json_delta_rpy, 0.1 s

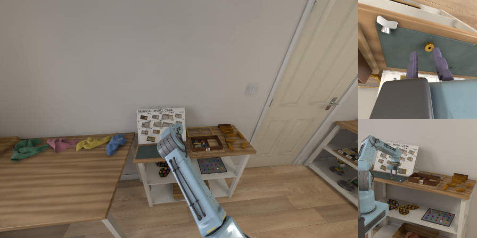R 703 129 846, 0 1 -100, -42 91 1, 29. Base. Camera 29 176 1536, 85 -8 -52, -10 -100 0

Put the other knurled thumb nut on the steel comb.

{"arm": {"position": {"x": -0.1, "y": 3.6, "z": -1.3}, "rotation": {"roll": -0.1, "pitch": 0.0, "yaw": 1.2}}}
